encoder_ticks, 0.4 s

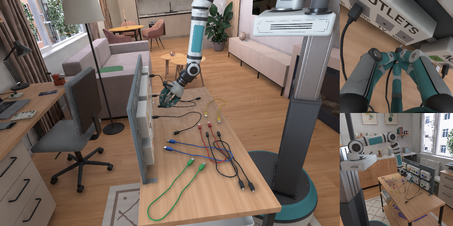R joints -36 73 98 8 -33 106, 575 356 903, 58 33 -74, 28 -94 -20, 10, tips 0 -13 146, 11 -4 145, 7 10 145, -7 12 146, -12 -5 146. Torso joints 943. Base. Camera 21 1221 1410, 45 -75 -48, -88 -47 -9
1635,2876,3158,2139,1674,3251,10,0,-13,146,11,-4,145,7,10,145,-7,12,146,-12,-5,146,943,0,0,2048

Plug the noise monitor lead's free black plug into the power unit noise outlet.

1636,2880,3141,2139,1686,3252,0,0,-13,145,9,-3,144,6,8,145,-6,9,144,-10,-3,144,943,0,0,2048
